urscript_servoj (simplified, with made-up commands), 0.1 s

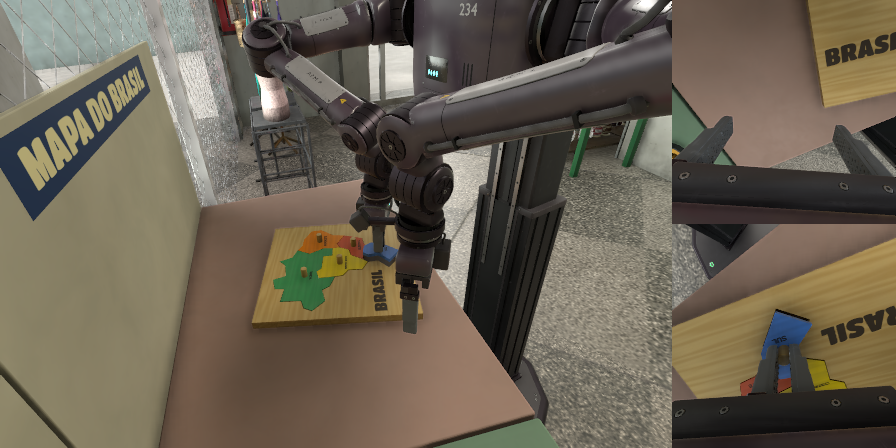R joints 86 17 -122 124 -63 -21 55, 253 -61 874, 0 0 -100, 68 74 0, 11. L joints 99 48 -120 130 -68 -10 122, 330 178 942, 0 0 -100, -72 -69 0, 110. Torso joints 810. Base. Camera 614 534 1382, -34 -77 -54, -89 45 -9
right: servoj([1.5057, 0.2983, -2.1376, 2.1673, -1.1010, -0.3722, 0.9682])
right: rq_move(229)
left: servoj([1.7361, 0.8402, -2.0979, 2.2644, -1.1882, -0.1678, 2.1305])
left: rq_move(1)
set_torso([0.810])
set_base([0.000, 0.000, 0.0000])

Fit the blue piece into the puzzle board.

right: servoj([1.4854, 0.2958, -2.1531, 2.1437, -1.0824, -0.3888, 0.9461])
right: rq_move(255)
set_base([0.000, 0.000, -0.0001])
